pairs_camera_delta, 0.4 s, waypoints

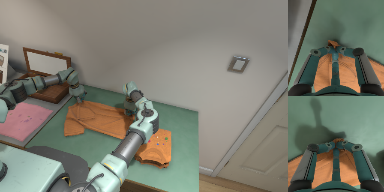R -84 110 1102, -4 62 78, 25 76 -60, 4, tips 0 -10 143, 8 4 143, -8 6 143. L -439 27 1152, -4 62 78, 71 -53 46, 0, tips 0 9 143, 6 -6 143, -5 -5 142. Base. Camera 819, 10 -77 -63

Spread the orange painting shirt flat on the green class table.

R: position x=+2 y=-4 z=+12 rotation rx=+1.8 ry=+0.4 rz=-0.2 grip=+6 thumb thumb_x=+0 thumb_y=+17 thumb_z=-10 index index_x=-22 index_y=-12 index_z=-17 middle middle_x=+23 middle_y=-14 middle_z=-17 | L: position x=+2 y=-3 z=+12 rotation rx=+1.6 ry=+0.4 rz=-0.2 grip=+13 thumb thumb_x=+0 thumb_y=-18 thumb_z=-11 index index_x=-21 index_y=+14 index_z=-17 middle middle_x=+20 middle_y=+14 middle_z=-17 | base forward=+0 left=+0 turn_left=+0.0
